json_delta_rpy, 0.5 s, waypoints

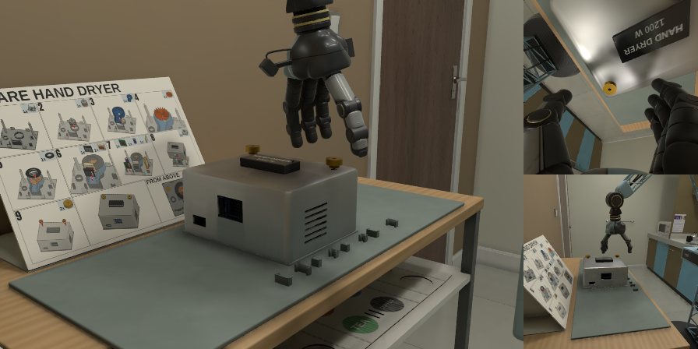R 622 -70 181, -11 -17 -98, 94 -33 -4, 136, tips 0 -81 176, 30 78 179, 0 78 179, -30 78 178. Camera 14 625 339, 73 -64 -24, -66 -75 -1

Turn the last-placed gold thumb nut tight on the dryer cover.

{"arm": {"position": {"x": -1.0, "y": 0.1, "z": -0.5}, "rotation": {"roll": 6.8, "pitch": 2.7, "yaw": 37.8}, "grip": 0.68, "thumb": {"thumb_x": 0.0, "thumb_y": 13.4, "thumb_z": -0.6}, "index": {"index_x": 0.0, "index_y": -20.6, "index_z": -0.4}, "middle": {"middle_x": 0.0, "middle_y": -20.7, "middle_z": -0.4}, "ring": {"ring_x": 0.0, "ring_y": -21.3, "ring_z": -0.4}}}
